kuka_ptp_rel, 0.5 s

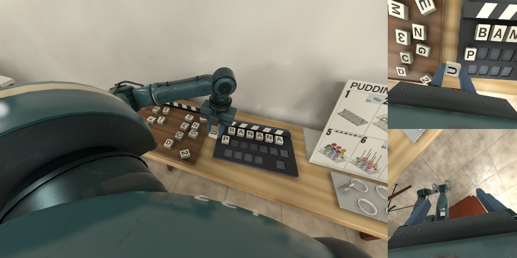R joints 89 78 -66 132 -74 106 -124, 307 -300 246, 0 1 -100, 0 -100 -1, 110. L joints 46 53 -48 113 69 -105 67, 407 267 82, -2 2 -100, 33 -94 -2, 33. Torso joints 431. Base. Head 45 47. Camera 86 56 508, 48 48 -74, 70 -71 0

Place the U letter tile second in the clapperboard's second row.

L: PTP_REL {A1 9.14, A2 -9.69, A3 -8.93, A4 -10.42, A5 -1.70, A6 1.20, A7 -54.61}
L: GRIP(28.2)
